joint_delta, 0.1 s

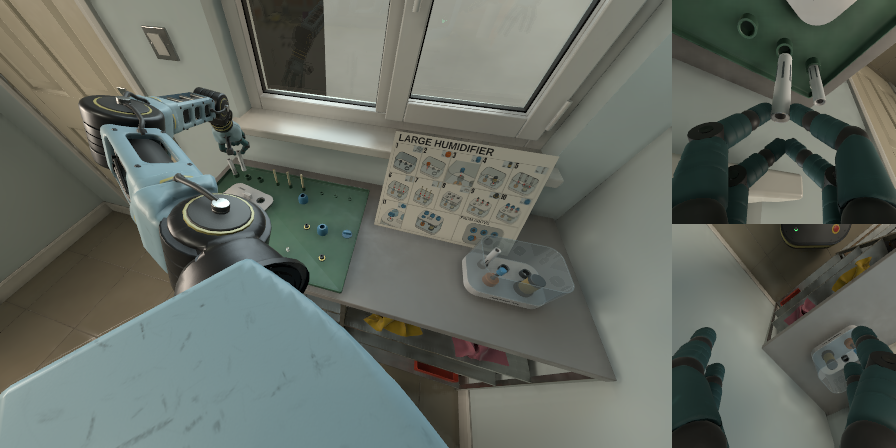R joints -40 134 58 106 -57 88 140, 431 -197 347, 0 0 -100, 0 100 0, 112, tips 19 -66 131, 19 66 131, -19 66 131, -19 -66 131. L joints 68 106 -94 58 -84 46 116, 227 849 148, 16 44 -88, -94 34 0, 10, tips 18 10 130, 19 -16 131, -19 -4 131, -19 7 131. Torso joints 764. Base. Head 54 52. Camera 97 63 617, 36 50 -79, 81 -59 0

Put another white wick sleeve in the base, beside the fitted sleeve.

R500500500499500500499500 L507596601653413595564490t500493497i500513495m500512494r500489494 B500500500
